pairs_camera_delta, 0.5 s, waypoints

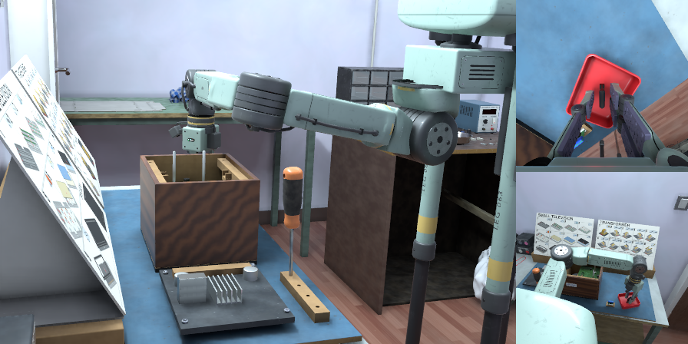R -139 35 1497, -3 97 24, 46 -20 87, 26. Base. Camera 441, 4 -97 -24

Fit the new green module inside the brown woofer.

position x=+5 y=-25 z=-11 rotation rx=-0.1 ry=+3.9 rz=+0.9 grip=+1 | base forward=+0 left=+0 turn_left=+0.0
